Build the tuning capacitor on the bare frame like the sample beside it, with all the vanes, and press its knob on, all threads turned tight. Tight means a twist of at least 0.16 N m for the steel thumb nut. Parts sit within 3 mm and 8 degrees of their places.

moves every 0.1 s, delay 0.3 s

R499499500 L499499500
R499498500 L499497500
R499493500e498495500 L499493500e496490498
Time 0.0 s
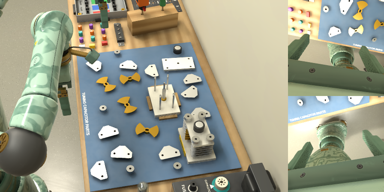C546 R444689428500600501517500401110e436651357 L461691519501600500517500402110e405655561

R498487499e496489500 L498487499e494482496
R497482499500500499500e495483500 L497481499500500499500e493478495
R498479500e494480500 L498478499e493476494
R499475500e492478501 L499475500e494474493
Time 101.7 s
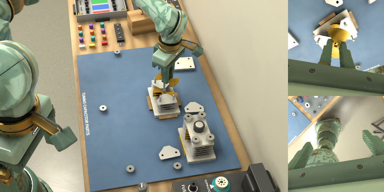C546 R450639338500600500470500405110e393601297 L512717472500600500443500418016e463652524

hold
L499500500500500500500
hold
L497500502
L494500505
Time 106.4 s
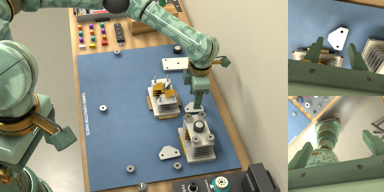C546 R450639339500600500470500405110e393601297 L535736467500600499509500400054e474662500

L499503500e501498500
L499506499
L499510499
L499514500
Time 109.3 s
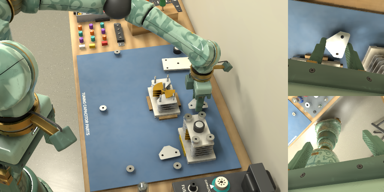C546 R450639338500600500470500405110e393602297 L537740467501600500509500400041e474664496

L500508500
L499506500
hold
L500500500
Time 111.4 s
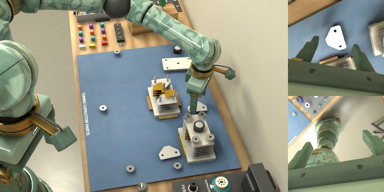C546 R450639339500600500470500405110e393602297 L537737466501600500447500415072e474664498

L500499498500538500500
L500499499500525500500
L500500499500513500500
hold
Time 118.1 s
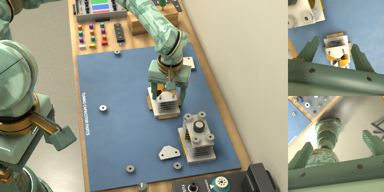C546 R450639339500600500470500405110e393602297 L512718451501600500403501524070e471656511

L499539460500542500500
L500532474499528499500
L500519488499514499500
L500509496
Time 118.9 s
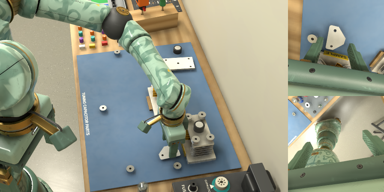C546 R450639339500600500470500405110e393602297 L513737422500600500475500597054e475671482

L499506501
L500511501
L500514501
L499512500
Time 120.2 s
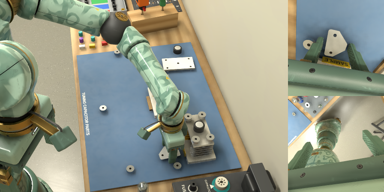C546 R450639338500600500470500405110e393602297 L512744422500600500475500597048e473675481

L500493500499500500490
L499488500
L496486500500500500500
L494488499
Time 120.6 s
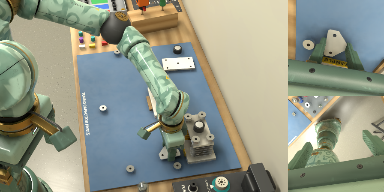C546 R450639338500600500470500405110e393602297 L512743422500600500475500597041e473675481

L494495498
L496503499
L498505500
L499504500
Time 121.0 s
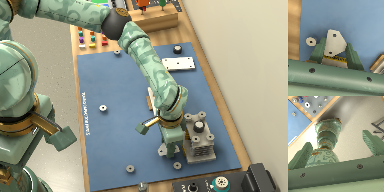C546 R450639339500600500470500405110e393602297 L511739422501600499475501597041e474672483

hold
hold
hold
L500501500
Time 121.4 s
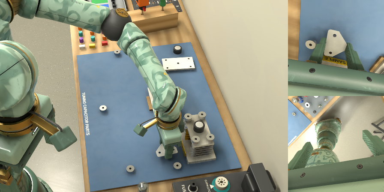C546 R450639338500600500470500405110e393602297 L510740421500600500475500597041e474673483

L500504500
L499507500
L499508501
L500506501
hold
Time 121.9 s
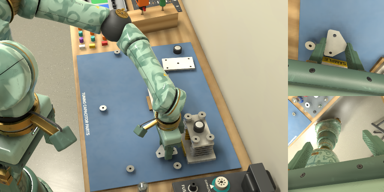C546 R450639338500600500470500405110e393602297 L510741421500600500475500597041e474674483

L499500500
L499500500
hold
hold
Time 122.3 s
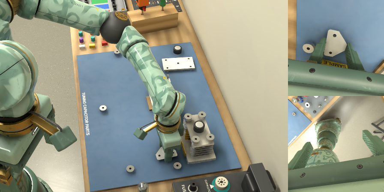C546 R450639339500600500470500405110e393602297 L510744421500600500475500597041e473675482

L500499500500500500512
hold
hold
hold
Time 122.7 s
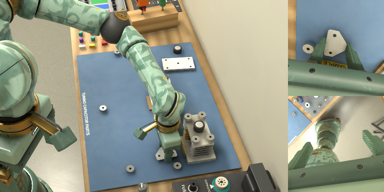C546 R450639338500600500470500405110e393602297 L510744421500600500475500597044e473675482

L499499500
L499493500
L500487500500503500500
L500484500500512500500
L500485499500523500500
L500491498500536500500
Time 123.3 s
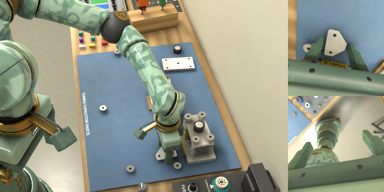C546 R450639338500600500470500405110e393602297 L510743421500600500475500597053e473674483

L500497498500547500519
L500500498500552500500
L501500498500553500500
L501500498500552500500e500499497
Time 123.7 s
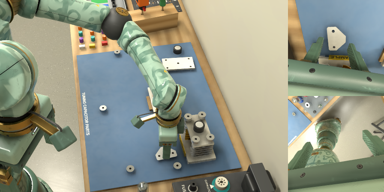C546 R450639338500600500470500405110e393602297 L510737420500600499510501600053e474672483

L500499498500549499500
L500499498500538499500
L500500499500525500500
L500500500500513500500
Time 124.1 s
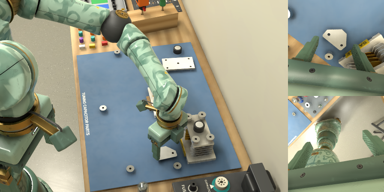C546 R450639338500600500470500405110e393602297 L510737420500600500578500563072e474673482

hold
hold
L499502500
L499506500500500500500
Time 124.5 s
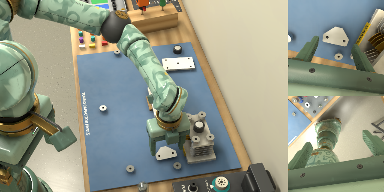C546 R450639338500600500470500405110e393602297 L511737419501600500597499525072e474674481

L499511500
L500514500
L500512500
L500508500
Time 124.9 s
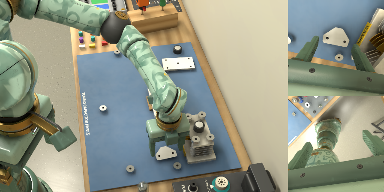C546 R450639338500600500470500405110e393602297 L510738419501600500597499525072e473674481

hold
L499500501500500500460
L499499501500500500460
L500500500500500500460
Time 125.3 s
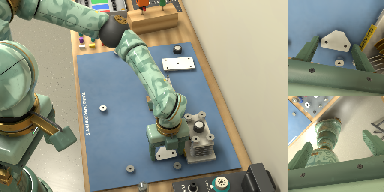C546 R450639338500600500470500405110e393602297 L511743419501600500597499525072e472677479

L500500500500500500490
L500498500500500500490
L500492500500500500490
L499482501500499500500
L499467506500492500500
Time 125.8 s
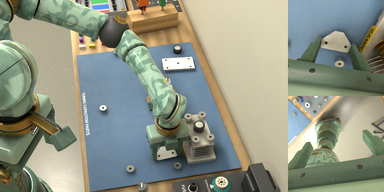C546 R450639339500600500470500405110e393602297 L510744419500600500597500525061e472677480

L500454513500483500500
L499453523500469501500
L499459531500456501500
L499474536500449501500
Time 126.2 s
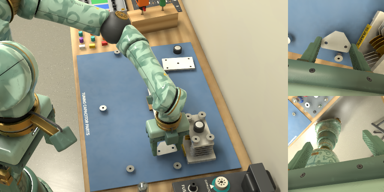C546 R450639338500600500470500405110e393602297 L510738419501600500596499527061e474673483

L498488537500447501500
L498495538500446501500
L499498538500446500500
L498500537501447500500
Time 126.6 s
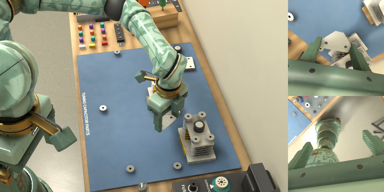C546 R450639338500600500470500405110e393602297 L510719432501600499561500579061e475663496

L498500537500447501500
L499500537500447501500
L499499537500447500500
L499499537500446500500
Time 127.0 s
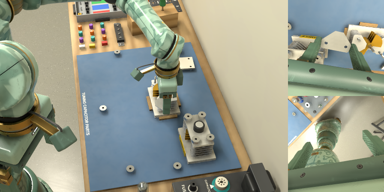C546 R450639339500600500470500405110e393602297 L510718447501600499494501600061e471658510

L499500537500447501500
L499500536500449501500
L499499532501454500500e487488517
L499499523501466500500e490491512
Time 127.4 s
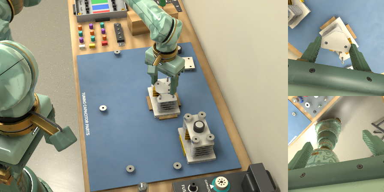C546 R450639339500600500470500405110e393602297 L509718466501600499416501555061e464654522

L499499514500480500500
L499500506500491500500
hold
hold
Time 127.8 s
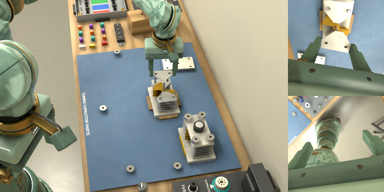C546 R450639339500600500470500405110e393602297 L509717479501600500400501490061e458650530

L500500502
L499502505500500500500
L498506507
L499510507
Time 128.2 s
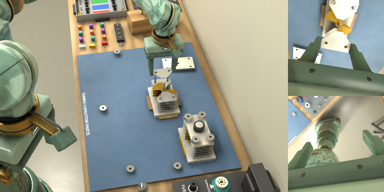C546 R450639339500600500470500405110e393602297 L509718481501600500402501482061e457650530

L499510504
L499509501
L500506500
L500504500
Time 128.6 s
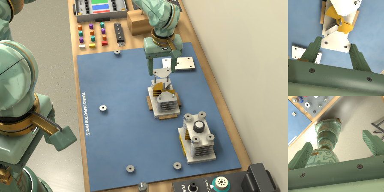C546 R450639339500600500470500405110e393602297 L509720483501600500402501482061e456651531

hold
hold
hold
L499503500
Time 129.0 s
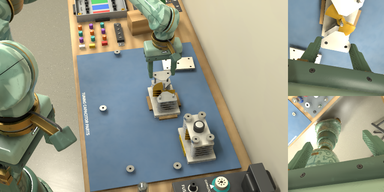C546 R450639339500600500470500405110e393602297 L509724484501600500402501482061e456652531

L499508500
L500512500
L500514500
L500510500
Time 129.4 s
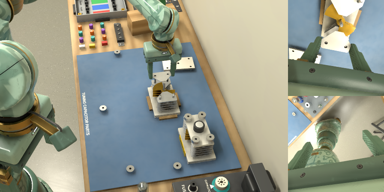C546 R450639339500600500470500405110e393601297 L508724484501600500402501482061e456652531

L499504500
hold
L500500500
hold
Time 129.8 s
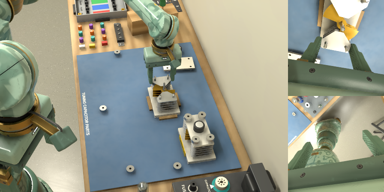C546 R450639339500600500470500405110e393602297 L509730484500600500402500482061e457654530

hold
L500500500500500500510
L500500500500500500509
hold
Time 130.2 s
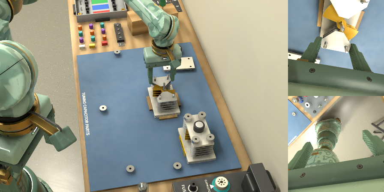C546 R450639338500600500470500405110e393602297 L508730484500600500402500482061e457654530

hold
L499493501500499500500
L500481502500498500500
L503473508500490500500
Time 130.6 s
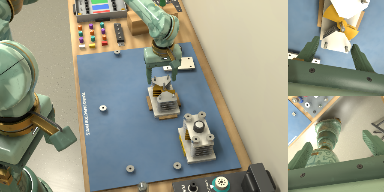C546 R450639339500600500470500405110e393602297 L509730484500600500402500482070e457654530

L507472518500477500500
L512479529500465500500
L517491538500454500500
L518505542500448500500
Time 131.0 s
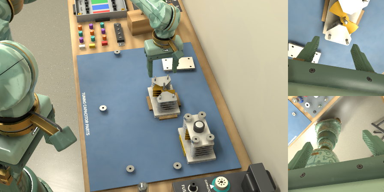C546 R450639338500600500470500405110e393602297 L510721486500600500404500470070e456652532

L518517543500447500500
L517529540500450500500
L515538536501455500500
L512535528501466500500e510510489
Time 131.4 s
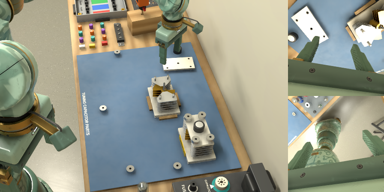C546 R450639339500600500470500405110e393602297 L517720503500600499448500415070e453649534

L507524516500481499500
L503512506500492499500
L499505502
L499501500
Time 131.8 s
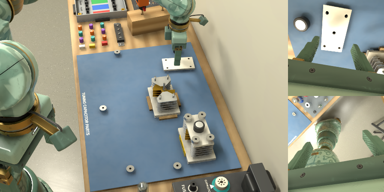C546 R450639339500600500470500405110e393602297 L523734517500600499505499400070e456653531

hold
hold
hold
L499503500
L499507500
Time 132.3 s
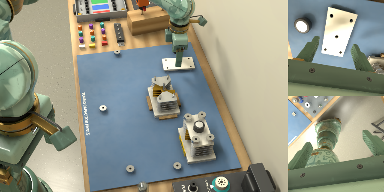C546 R450639339500600500470500405110e393602297 L523736518500600500509499400070e457655530

L500512500
L500515499
L499513500
L500508500
L500504501
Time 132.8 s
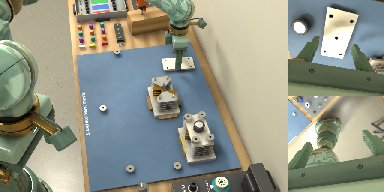C546 R450639339500600500470500405110e393602297 L523739518500600499509499400070e457656529

L499501500501500500460
L499499500501500500460
L500499500500500500460
L500499500500500500490
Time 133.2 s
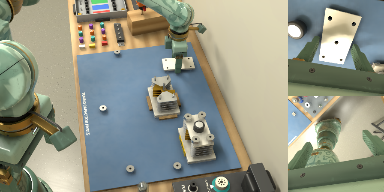C546 R450639339500600500470500405110e393602297 L523744518500600499509499400070e458658527

L500498500500500500490
L499491500500500499490
L499481499500501499500
L497466491500508500500
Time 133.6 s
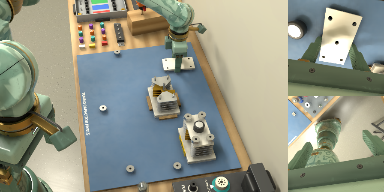C546 R450639339500600500470500405110e393602297 L523744518500600500509500400059e458658527

L495454480500517501500
L491452465500531501500
L487458451499544500500
L485473444500551500500
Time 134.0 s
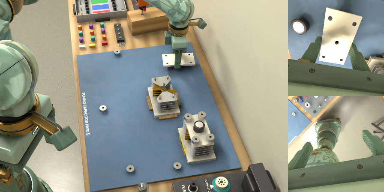C546 R450639339500600500470500405110e393602297 L523738517501600500506500400059e456654531

L484487442500553501500
L484495442500552501500e515502485
L485498445500549501500e516502483
L489499458499538500500
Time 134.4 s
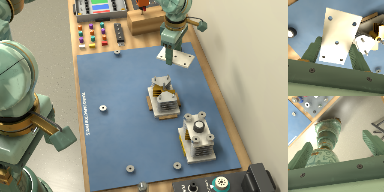C546 R450639339500600500470500405110e393602297 L518719497501600500446501416059e455649532

L492500473499524500500
L496499487499512500500
hold
L499499500
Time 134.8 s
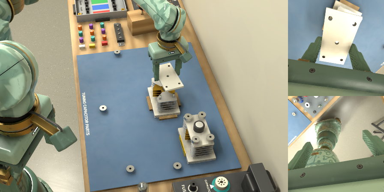C546 R450639338500600500470500405110e393602297 L512717476501600501406501467059e462651526

hold
hold
hold
L499500503
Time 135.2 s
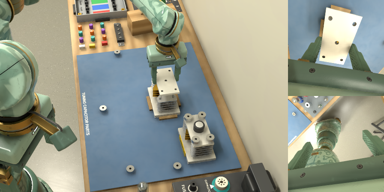C546 R450639339500600500470500405110e393602297 L511717471501600499402501482059e462651525

L499502506
L498506508500501500500
L498509509
L498509506
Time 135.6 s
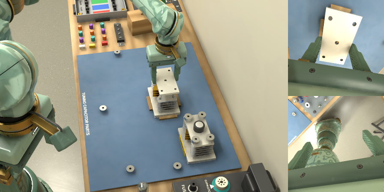C546 R450639338500600500470500405110e393602297 L511718472501600499402501482059e462651525

L499508502
L499506501
L499505500
hold
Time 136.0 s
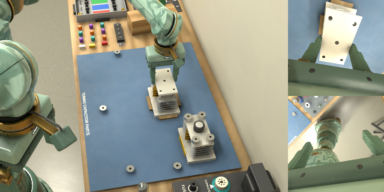C546 R450639339500600500470500405110e393602297 L510722475501600499402500483059e461652527

L500500500
hold
hold
hold
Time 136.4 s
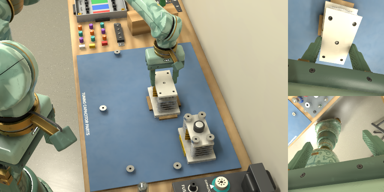C546 R450639339500600500470500405110e393602297 L510724475501600500401500483059e461653526

L499502500
L499504500
L500507500
L500508500
L499506500
hold
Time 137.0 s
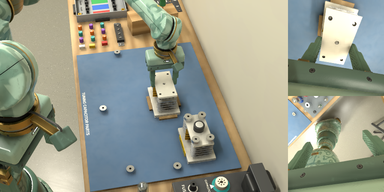C546 R450639339500600500470500405110e393602297 L510725475501600499401501483059e461654526

hold
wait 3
L500500500500500500510
L500500500500500500509
hold
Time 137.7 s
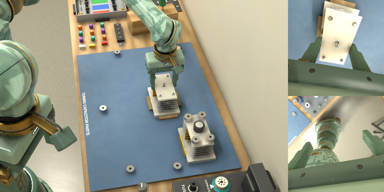C546 R450639339500600500470500405110e393602297 L510728475501600500401501483059e461655526

hold
L500494500
L500486499500499500500
L500480490500494500500
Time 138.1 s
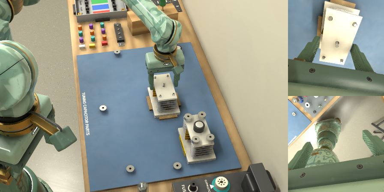C546 R450639339500600500470500405110e393602297 L510728475501600500401500483068e461655526

L502479476500487500500
L505484461500478500500
L507493448500470500500
L507498440500466500466
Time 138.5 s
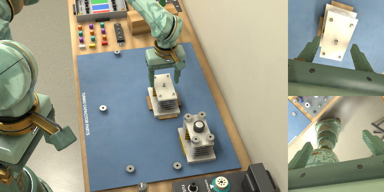C546 R450639339500600500470500405110e393602297 L510723473501600500402501479068e461653525

L507500437500465500500
L507503438500465500500
L507508438500464500500
L507519439500465500500e512505439
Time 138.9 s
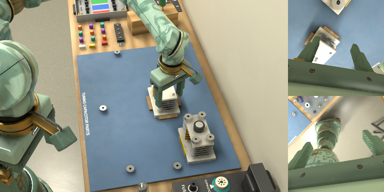C546 R450639339500600500470500405110e393602297 L513718448501600500424500435053e472653511

L507532441499467499500
L506535453499473499500
L503530469499482499500
L501519484499490499500
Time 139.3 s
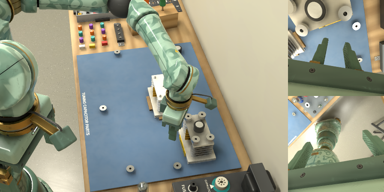C546 R450639338500600500470500405110e393601297 L517725421500600501467501406034e479654484

L501508495
hold
L500501501
L500500501500500500500
